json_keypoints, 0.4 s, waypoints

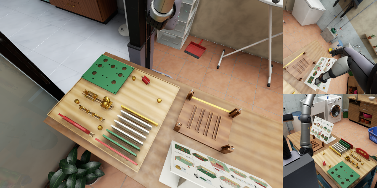R 351 -423 604, 0 0 -100, 100 0 0, 81, tips 13 -11 103, 20 89 104, 5 90 105, -9 34 56. Base. Camera 311 -789 748, -24 42 -88, 89 46 -3
{"arm": {"points": [351.0, -423.8, 724.2, 300.8, -423.5, 604.2, 401.4, -423.5, 604.2], "thumb": [12.6, -10.6, 103.2], "index": [19.9, 88.8, 104.3], "middle": [5.2, 89.6, 105.3], "ring": [-8.5, 33.8, 55.6]}, "base": [0.0, 0.0, 0.000]}

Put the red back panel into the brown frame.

{"arm": {"points": [333.7, -456.1, 680.0, 297.9, -450.3, 560.0, 369.7, -460.8, 560.0], "thumb": [12.7, 8.5, 104.5], "index": [19.8, 69.6, 105.3], "middle": [5.2, 72.5, 105.3], "ring": [-8.6, 33.4, 55.4]}, "base": [0.0, -0.1, 0.000]}
